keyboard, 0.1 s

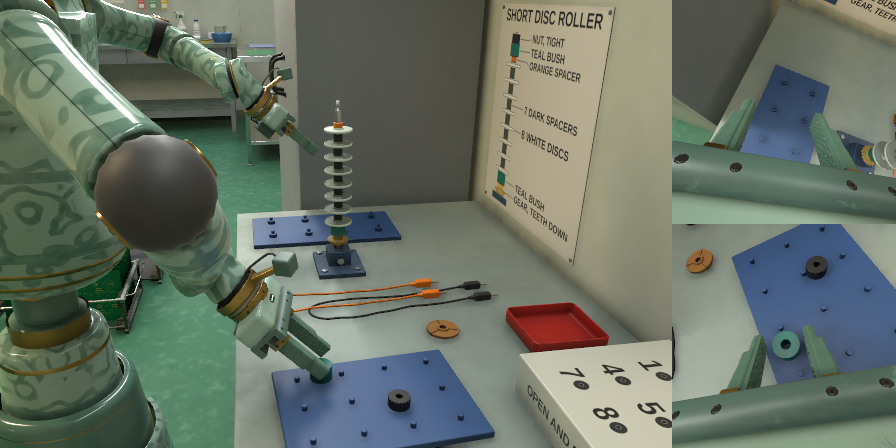R -24 460 665, 72 69 0, -1 0 -100, 42. L -64 306 1236, 68 69 23, 32 -1 -95, 63. Base. Camera 501, 0 37 93, 100 0 0

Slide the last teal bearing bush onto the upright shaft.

R> f3 w1
